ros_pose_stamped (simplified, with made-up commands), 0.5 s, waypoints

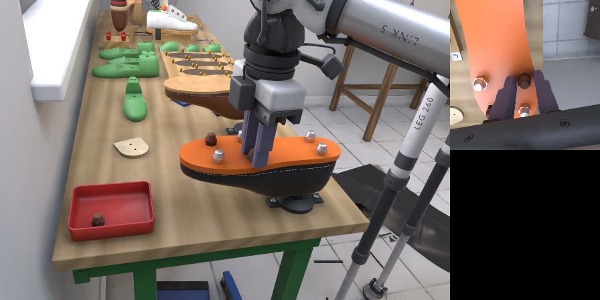R 699 -126 129, 0 0 -100, 19 98 0, 25. Camera 998 188 395, -52 -67 -53, -82 56 10
pose: {position: {x: 0.6990, y: -0.1264, z: 0.1293}, orientation: {x: 0.094, y: 0.996, z: 0.000, w: 0.001}}
gripper: {position: 0.0252}

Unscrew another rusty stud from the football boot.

pose: {position: {x: 0.6987, y: -0.1264, z: 0.1295}, orientation: {x: 0.198, y: 0.980, z: 0.000, w: 0.000}}
gripper: {position: 0.0072}
